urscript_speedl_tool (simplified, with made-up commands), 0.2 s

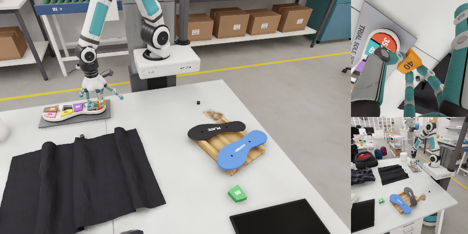R -364 651 849, 1 100 -1, -9 0 -100, 31, tips 0 -25 147, 104 -34 136, 14 19 147, -14 18 147, -104 -34 136. Base. Camera 765, 1 66 75, 100 -2 0

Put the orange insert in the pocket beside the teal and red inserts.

speedl(in_tool([-0.209, -0.102, -0.002, 0.00, 0.01, -0.54]), a=5)
rq_move(228)
set_thumb([0.000, 0.000, 0.000])
set_index([0.000, 0.000, 0.000])
set_middle([0.000, 0.000, 0.000])
set_ring([0.000, 0.000, 0.000])
set_little([0.000, 0.000, 0.000])
set_base([0.000, 0.000, 0.00])
